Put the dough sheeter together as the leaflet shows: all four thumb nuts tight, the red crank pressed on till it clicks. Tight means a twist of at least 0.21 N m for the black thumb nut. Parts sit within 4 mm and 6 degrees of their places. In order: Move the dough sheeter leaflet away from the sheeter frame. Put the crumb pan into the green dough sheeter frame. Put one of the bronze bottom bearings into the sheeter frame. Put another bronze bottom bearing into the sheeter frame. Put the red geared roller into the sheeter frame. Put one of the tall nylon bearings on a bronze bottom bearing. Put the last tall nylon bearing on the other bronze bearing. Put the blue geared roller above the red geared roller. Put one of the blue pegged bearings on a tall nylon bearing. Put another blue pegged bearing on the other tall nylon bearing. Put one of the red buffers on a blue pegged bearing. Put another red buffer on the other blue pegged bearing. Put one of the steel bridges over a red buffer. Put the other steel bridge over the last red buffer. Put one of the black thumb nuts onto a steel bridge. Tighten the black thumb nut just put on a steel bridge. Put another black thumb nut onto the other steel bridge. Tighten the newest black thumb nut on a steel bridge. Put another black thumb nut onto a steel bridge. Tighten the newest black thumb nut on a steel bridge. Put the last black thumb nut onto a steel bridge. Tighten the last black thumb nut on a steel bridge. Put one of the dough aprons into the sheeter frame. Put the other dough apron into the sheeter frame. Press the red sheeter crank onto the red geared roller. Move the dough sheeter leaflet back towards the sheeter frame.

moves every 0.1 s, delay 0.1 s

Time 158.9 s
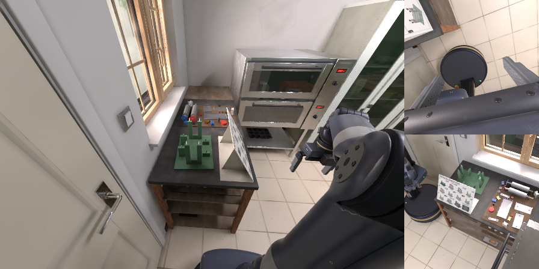C538 R610610337501600500599499490110e558531273

hold
R500497500
R500491500e500492500
R500484499e500483500
R500477499e500478500
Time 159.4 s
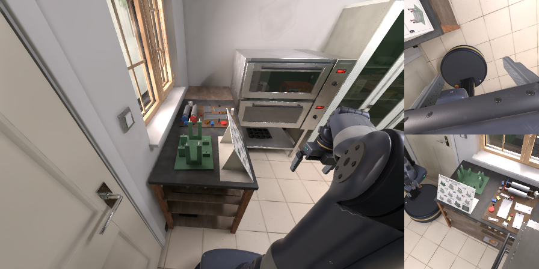C538 R610610337501600500599499490110e558531273

R500473500e499478499
R500476500e500479500
R500479500e500480500
R500481499e500480500
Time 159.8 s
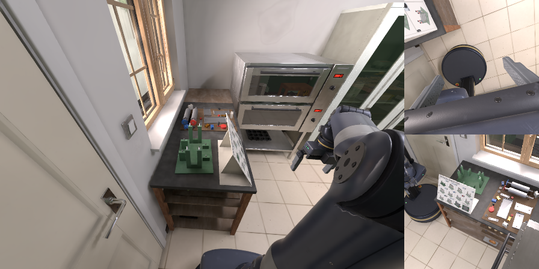C538 R610609337501600500599499490110e558531273

R500480499e500480500
R500480500e500480500
R500481500e500480500
R500486500e501480501
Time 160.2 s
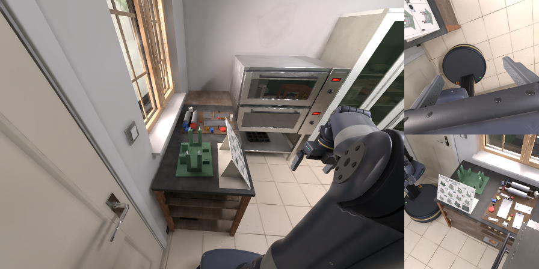C538 R610609337501600500599499490110e558531273

R500494499e501488501
hold
hold
R500498500
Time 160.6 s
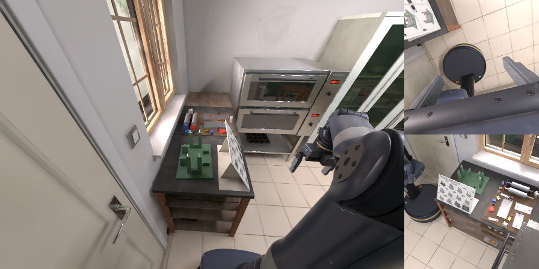C538 R610611337501600500599499490110e558531273

hold
hold
B501498502
B503493505
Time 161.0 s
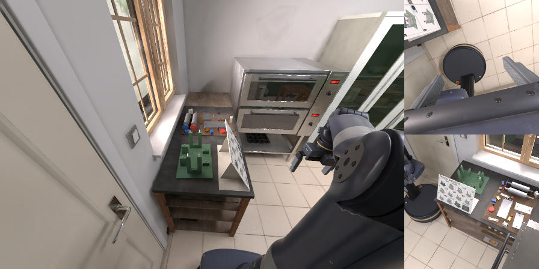C538 R610610337501600500599499490110e558531273

B505487508
B507481512
B509475516
B511470519
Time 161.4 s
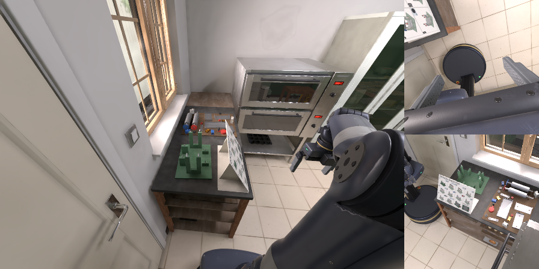C538 R610610337501600500599499490110e558531273

B513466522
B515461526
B517457529
B519452531
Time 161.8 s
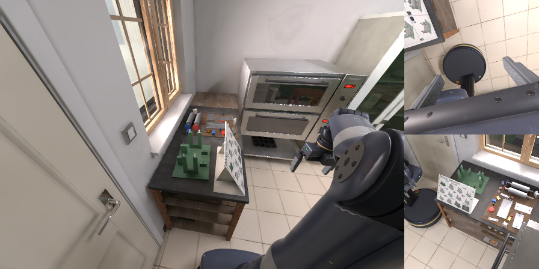C538 R610610337501600500599499490110e558531273

B521448534
B522445536
B523442538
B525439540
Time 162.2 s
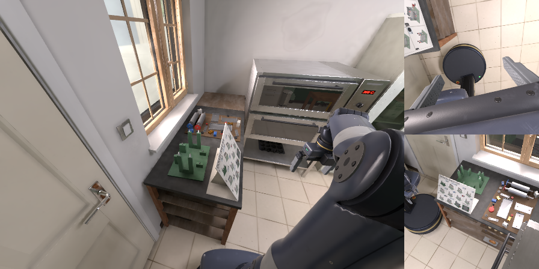C538 R610610337501600500599499490110e558531273

B526436542
B527435543
B527434544
B527433544
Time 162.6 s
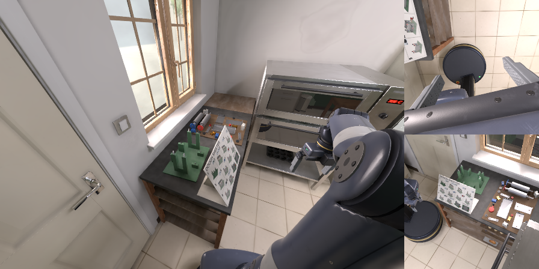C538 R610610337501600500599499490110e558531273

B528432545
B528433545
B528433545
B527434543
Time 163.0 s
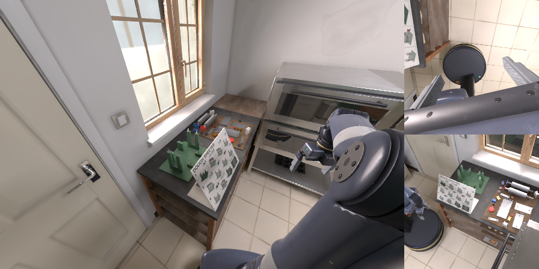C538 R610610337501600500599499490110e558531273

B526435542
B525437542
B524440540
B523442538
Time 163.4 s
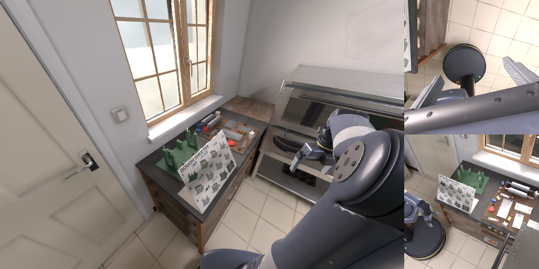C538 R609610337501600500599499490110e558531273

B522445536
B521448534
B519453531
B517457528
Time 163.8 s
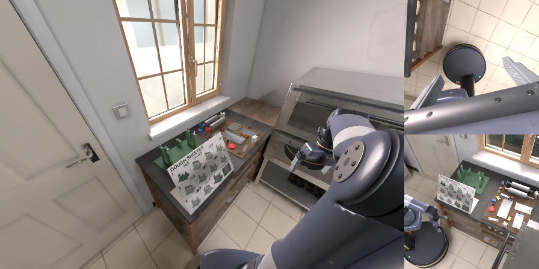C538 R609610337501600500599499490110e557531273

B515461526
B513466522
B511471519
B509477515
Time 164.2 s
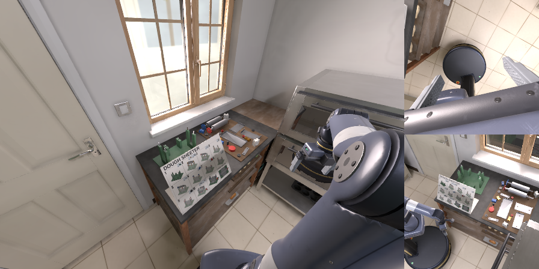C538 R609610337501600500599499490110e558531273

B507482512
B505487508
B502493505
B501497503
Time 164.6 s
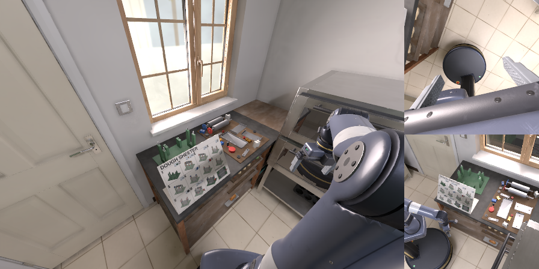C538 R609610337501600500599499490110e557531273

B504495506
B510489513
B516482521
B521476528
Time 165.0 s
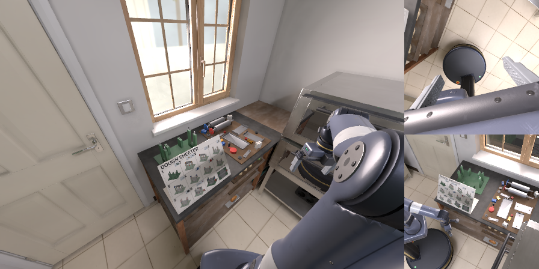C538 R610610337501600500599499490110e558531273

B526471535
B530467542
B534462548
B538458552
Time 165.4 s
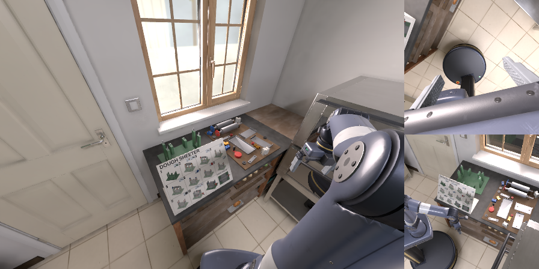C538 R610610337501600500599499490110e558531273

B542454557
B545452560
B547450563
B548449564
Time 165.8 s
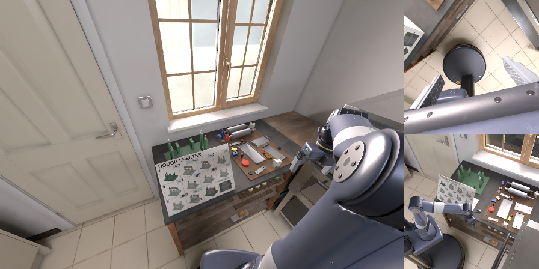C538 R609610337501600500599499490110e558531273

B548449565
B548449564
B547449563
B545451561
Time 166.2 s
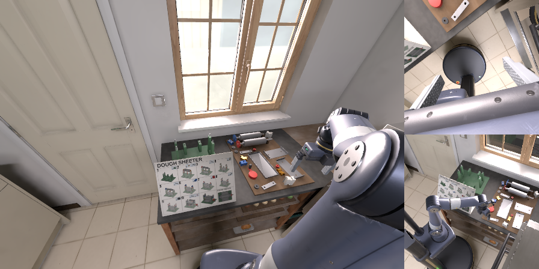C538 R609610337501600500599499490110e558531273

B543453559
B540457554
B536461549
B532465544
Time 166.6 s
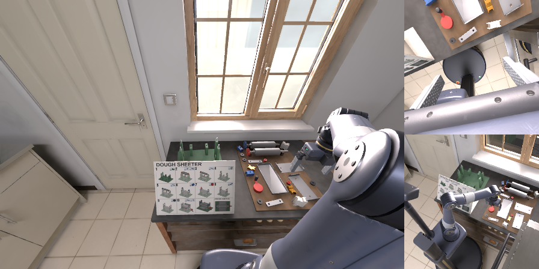C538 R609610337501600500599499490110e558531273

B528469539
B523474532
B517480524
B512486517
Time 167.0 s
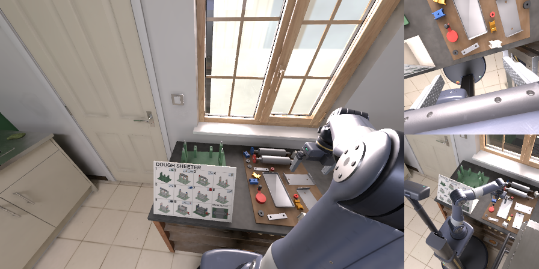C538 R609610337501600500599499490110e557531273

B507492510
hold
hold
hold
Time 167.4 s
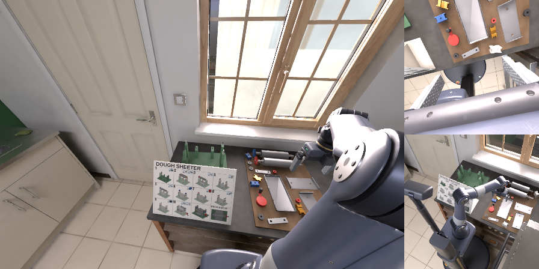C538 R610610337501600500599499490110e558531273

hold
hold
R500500500500500500460
R500500500500500500460
R500500499500500500460
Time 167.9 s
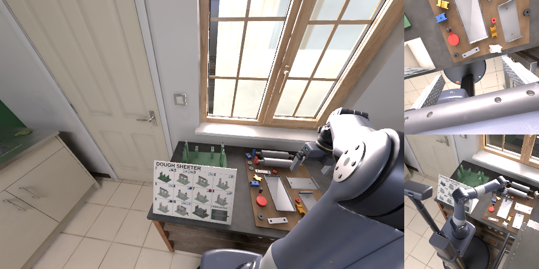C538 R610610337501600500599499490099e558531273

R500499499500500500460
R500499500500500500460
R500500500500500500466
hold
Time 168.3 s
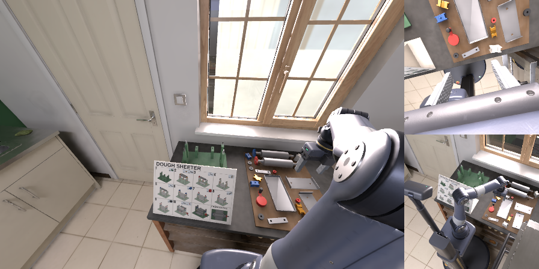C538 R610610337501600500599499490063e558531273

hold
hold
hold
R498500502500501500500
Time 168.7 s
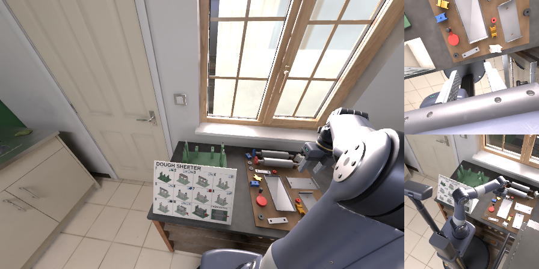C538 R610610337501600500599499490047e558531273

R493501507499504501500
R484503515498509502500
R473505525498514503500
R463507533496518504500
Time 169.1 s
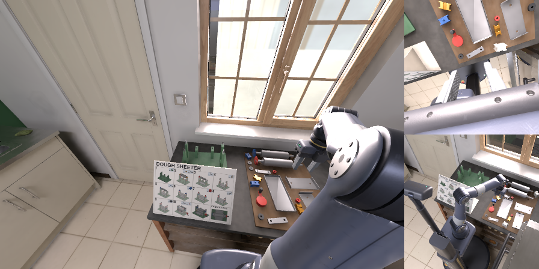C538 R603612344498600498597502477047e558532277

R455508536494522504500
R450509536494523503500
R446509533493523503500
R444508530492523502500
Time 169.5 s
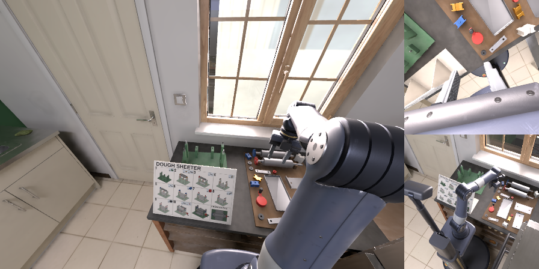C538 R581615359491599490584502446047e557535289

R442508527491523500500
R440508522491523499500
R439508517490522498500
R438508513490522497500
